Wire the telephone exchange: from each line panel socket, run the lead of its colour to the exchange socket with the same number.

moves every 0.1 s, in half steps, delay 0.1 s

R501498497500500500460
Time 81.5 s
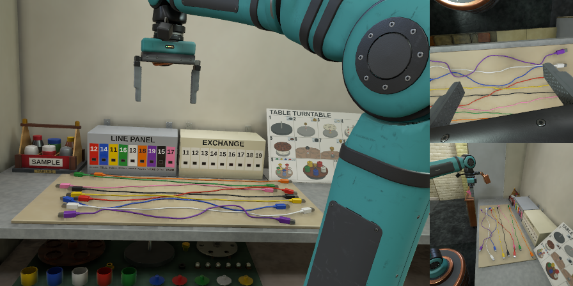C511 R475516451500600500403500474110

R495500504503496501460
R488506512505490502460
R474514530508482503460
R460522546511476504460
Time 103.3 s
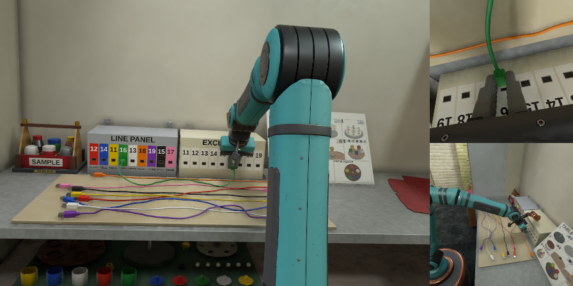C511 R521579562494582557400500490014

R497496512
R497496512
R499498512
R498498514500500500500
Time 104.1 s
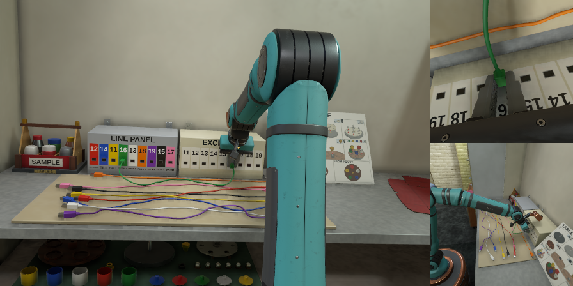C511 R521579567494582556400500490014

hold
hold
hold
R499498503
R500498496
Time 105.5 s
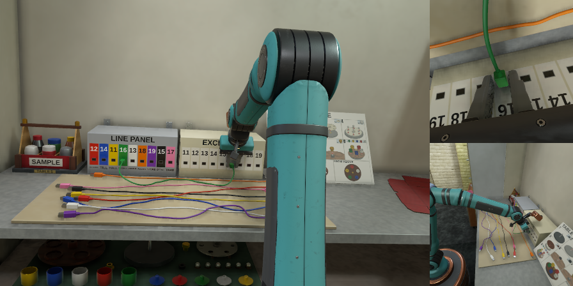C511 R521579566494582557400500490022

R495480485500486500500
R484468472500474500500
R466460461500466500500
R436456455500460500500
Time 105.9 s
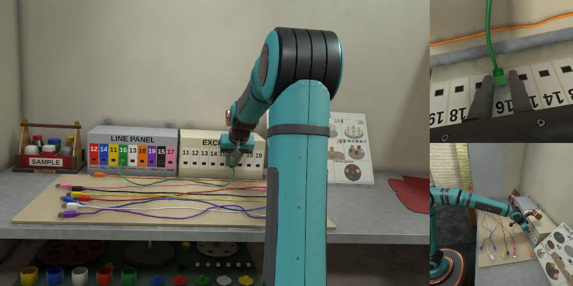C511 R521577565491582557401500485022

R411460454502458499500
R392468459502456499500
R381474464502456499500
R376480469500456500500
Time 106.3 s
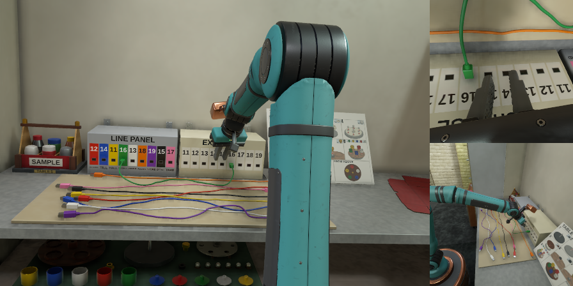C511 R507570557478582553408501460022

R374486474500456500500
R372490475500456500500
R372494477500456500500
R371496480500458500500
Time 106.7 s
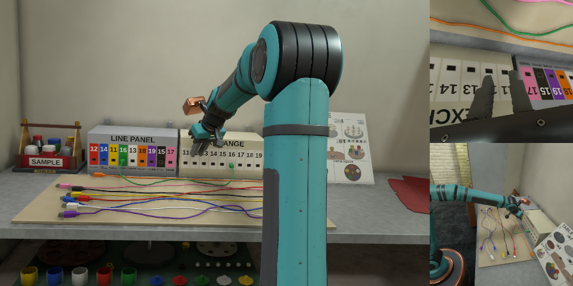C511 R489568554467582547419502441022

R371498482500458500500
R371502482500456500500
R371504482501456502500
R370508483501456502500
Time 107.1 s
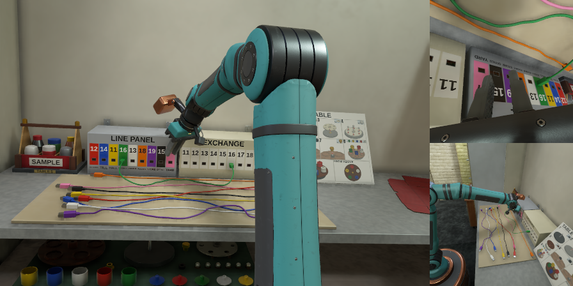C511 R464568550456582536439503421022

R371510485501458502500
R372514484500458500500
R373516485500456500500
R373520485500456500500
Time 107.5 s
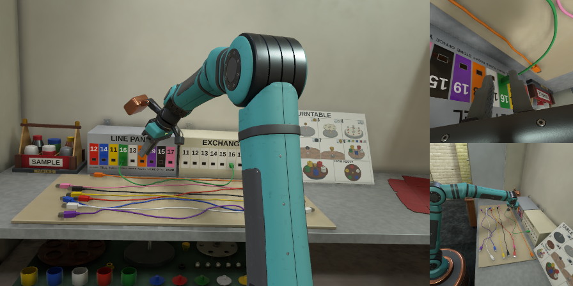C511 R442570548448582525461503408022

R376522486501456502500
R387526486501458502500
R402528485499458503500
R428524488499464503500
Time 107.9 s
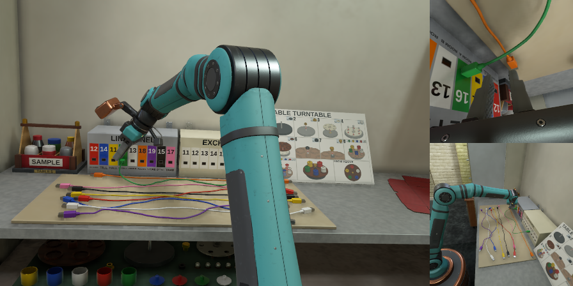C511 R421574546444582511486504401022

R449520491501472502500
R473510495501484502500
hold
hold
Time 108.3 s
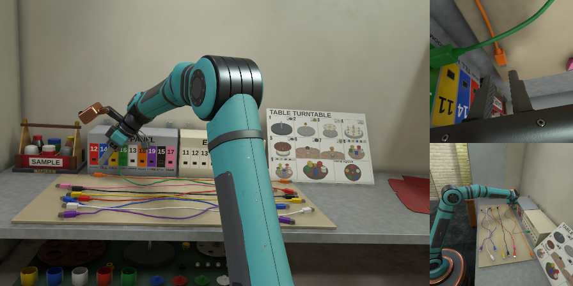C511 R411578545443582502503504400022

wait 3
R504498498
R504496500
hold
R504496500
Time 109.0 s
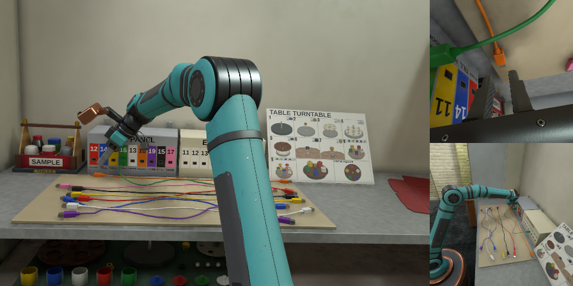C511 R410578545442582500505504400022

hold
hold
R496512497
R491526495
R489540496
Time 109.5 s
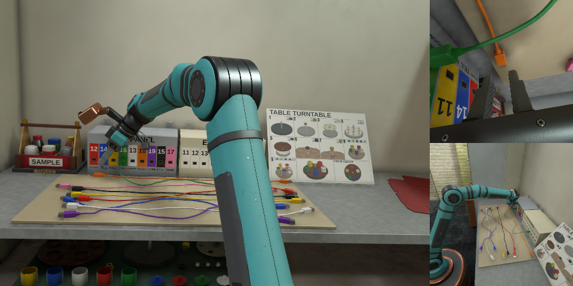C511 R410578545442582500505504400022

R494542496
R498538496
R501528497
R501516497499500498500
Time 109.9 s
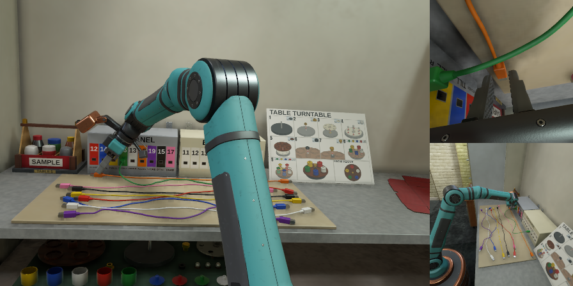C511 R409586545442582500505504400022

R502506499
hold
hold
hold
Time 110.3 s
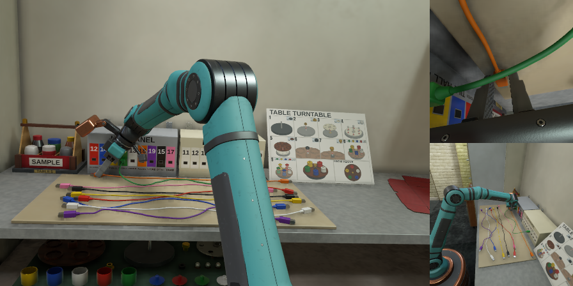C511 R409588545443582500505503400022

R502496499501500502478
hold
hold
hold
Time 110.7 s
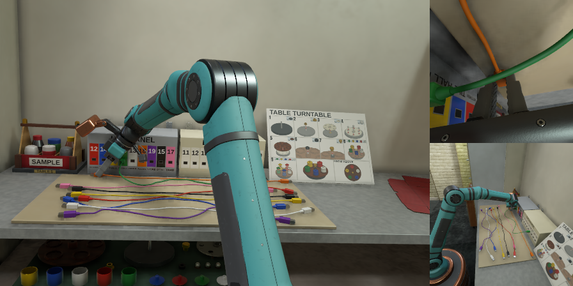C511 R409588545442582500505504400014

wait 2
R504490498500502500500
R505476497500510500500
R511462495500520500500
R517454494500532500500
R525454492500542500500
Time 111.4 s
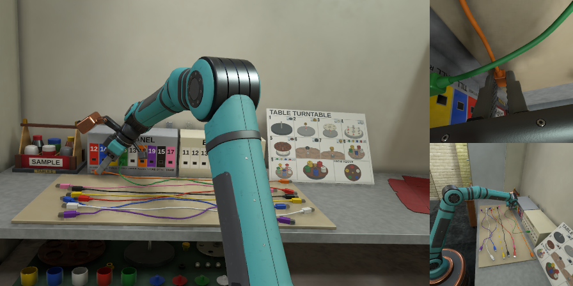C511 R409586544443582503500503400014

R532456493500546500500
R537458493500548500500
R541462494500546500500
R544468494500548500500
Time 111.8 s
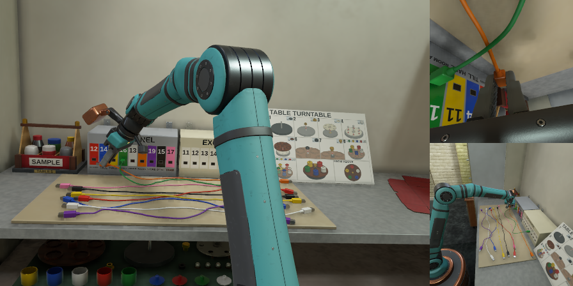C511 R414578543446582519471503404014

R547470495500548500500
R548474499500548500500
R549476501500546500500
R552480502500546500500
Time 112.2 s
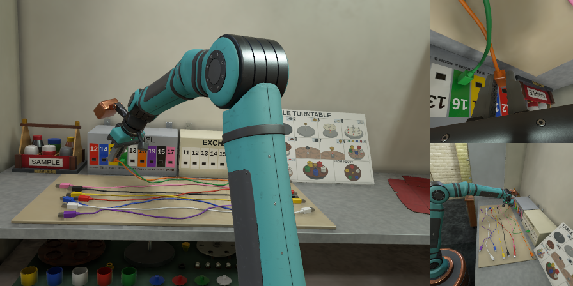C511 R422573543453582532446502416014

R553482504500546500500
R553486508500548500500
R552490511500548500500
R551496513500548500500
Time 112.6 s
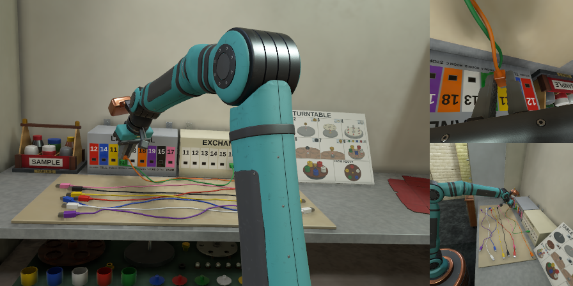C511 R431571544463582544425501434014

R550500516500548500500
R545506520500548500500
R541512525500548500500
R534520528500548500500
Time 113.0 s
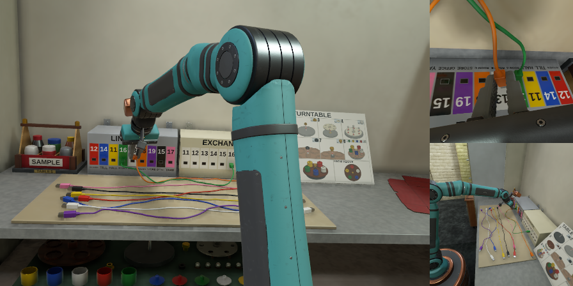C511 R439572547476582552409501458014

R524526531501546502500
R516530528501542502500
R506530522500534500500
R502520514500524500500
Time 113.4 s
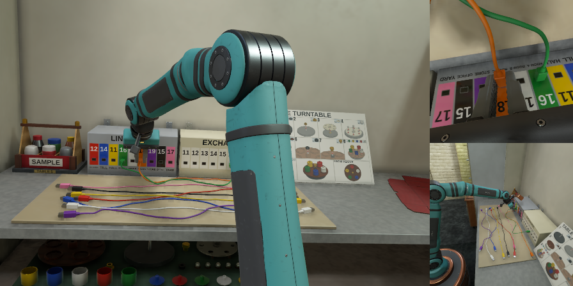C511 R442577552490582556402500483014

hold
hold
hold
hold
R503498501
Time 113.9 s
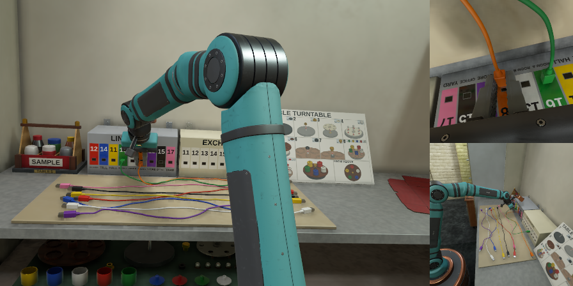C511 R442579553494582557400500490014

R503498505
R503498510
R502496513
R500496513
R500496513
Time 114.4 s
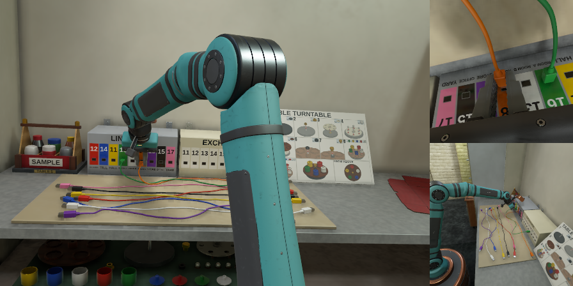C511 R442579555494582557400500490014

R500498513
R500498513
R500498518
R499498521
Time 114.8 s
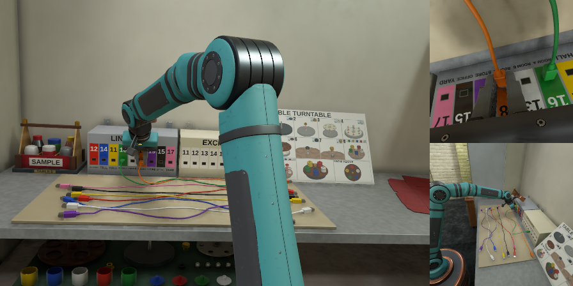C511 R442579556495582556400500490014

R499498525
R500498518
R500498518
hold
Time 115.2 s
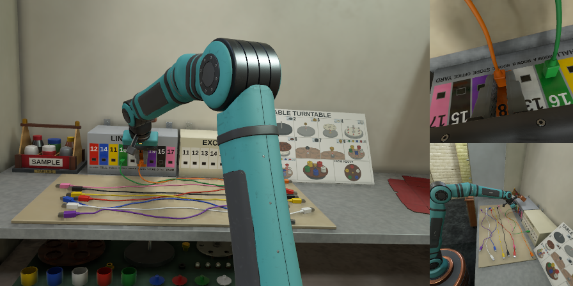C511 R442579559495583556400500490014

hold
R500498504
R503498496
R502498495
hold
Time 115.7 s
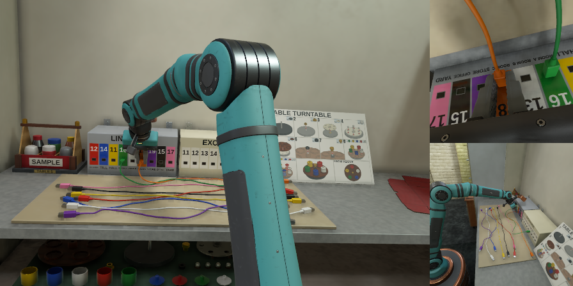C511 R442579559495583556400500491014

hold
R503498496502500499510
R503498496500500500508
hold
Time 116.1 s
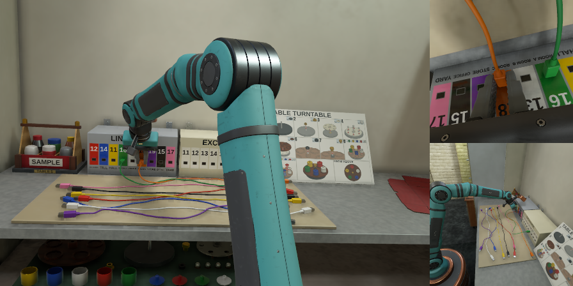C511 R442579559494582557400500490024

hold
R504496498
R505490493500506500500
R509480487503514501500
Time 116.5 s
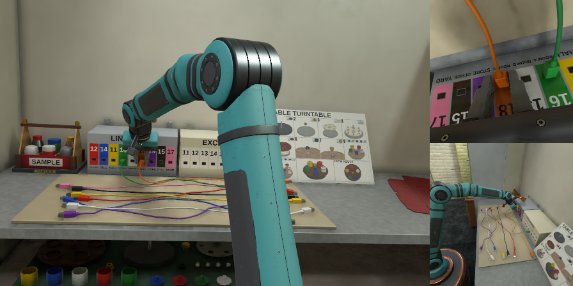C511 R442579558494582557400500490022

R525468477501526502500
R544460472501534502500
R574458473500540500500
R598460477500540500500
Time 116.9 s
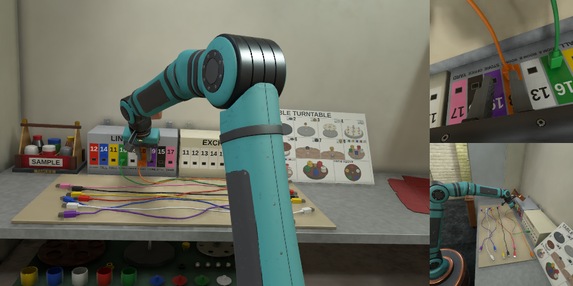C511 R445575555501582558400499502022

R617468486500542500500
R627474492500542500500
R630482498500542500500
R631486501500542500500
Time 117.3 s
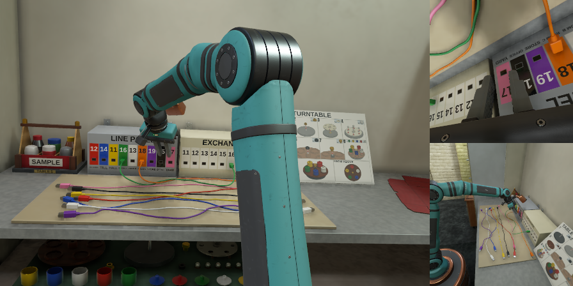C511 R466569552516582555404499529022

R631490504500540500500
R631492506500540500500
R632496507500542500500
R633500509500542500500
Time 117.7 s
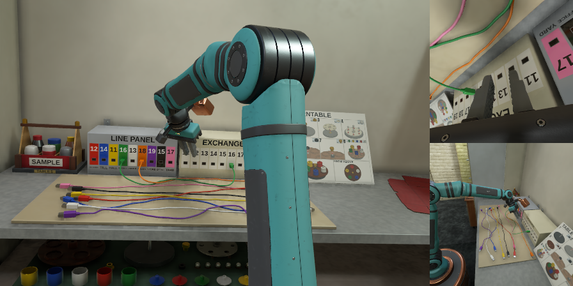C511 R488568553528582550414498551022

R631502510499542498500
R631504510499542498500
R630506513500542500500
R630506513500542500500
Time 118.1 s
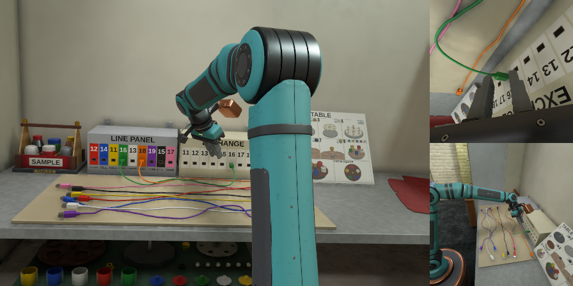C511 R510568554539582542429498571022

R630508513500540500500
R630510513499540498500
R630514513501540497500
R630516513502542499500
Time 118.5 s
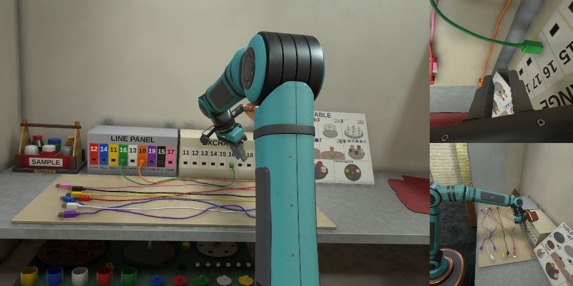C511 R532570556547582531448497585022

R629520514502542499500
R626522513500542500500
R613526510499540498500
R599528508499540498500
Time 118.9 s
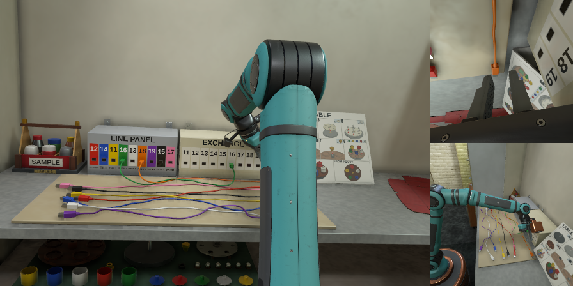C511 R551573558553582521467497595022

R575522504502534499500
R552518502502528499500
R529510500
hold
